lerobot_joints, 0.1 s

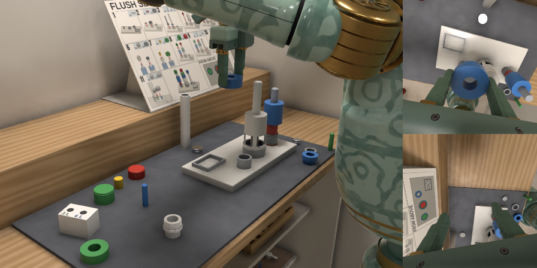R joints 123 20 -115 70 152 -105 138, 560 -147 298, -1 0 -100, -88 -47 1, 68. L joints 114 35 -101 114 135 -102 119, 415 128 231, 0 0 -100, 20 -98 0, 53. Torso joints 354. Base. Camera -264 810 483, 70 -61 -38, -66 -75 1
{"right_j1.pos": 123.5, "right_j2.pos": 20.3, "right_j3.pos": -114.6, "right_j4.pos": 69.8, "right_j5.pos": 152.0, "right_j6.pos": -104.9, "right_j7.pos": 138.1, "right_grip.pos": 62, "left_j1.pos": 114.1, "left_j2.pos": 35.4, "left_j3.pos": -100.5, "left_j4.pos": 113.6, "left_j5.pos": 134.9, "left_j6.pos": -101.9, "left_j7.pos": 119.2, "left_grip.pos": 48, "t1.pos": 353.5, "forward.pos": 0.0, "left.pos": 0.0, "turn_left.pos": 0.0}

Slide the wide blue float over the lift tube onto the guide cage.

{"right_j1.pos": 123.5, "right_j2.pos": 20.3, "right_j3.pos": -114.6, "right_j4.pos": 69.8, "right_j5.pos": 152.0, "right_j6.pos": -104.9, "right_j7.pos": 138.1, "right_grip.pos": 62, "left_j1.pos": 117.7, "left_j2.pos": 27.2, "left_j3.pos": -99.5, "left_j4.pos": 109.8, "left_j5.pos": 139.6, "left_j6.pos": -101.5, "left_j7.pos": 122.8, "left_grip.pos": 39, "t1.pos": 353.5, "forward.pos": 0.1, "left.pos": 0.0, "turn_left.pos": 0.0}
